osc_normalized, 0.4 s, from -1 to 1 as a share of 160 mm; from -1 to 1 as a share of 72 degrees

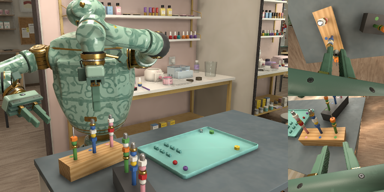R 602 -20 143, 39 77 -50, 89 -45 1, 30. L 624 163 200, -2 1 -100, 95 31 -2, 14. Base. Camera 1378 374 410, -97 -9 -23, -9 100 -1

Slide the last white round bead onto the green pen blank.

[0.000, 0.000, 0.000, 0.000, 0.000, 0.000, 0.46, 0.209, -0.313, -0.057, -0.001, 0.003, 0.000, 1.00, 0.000, 0.000, 0.000]
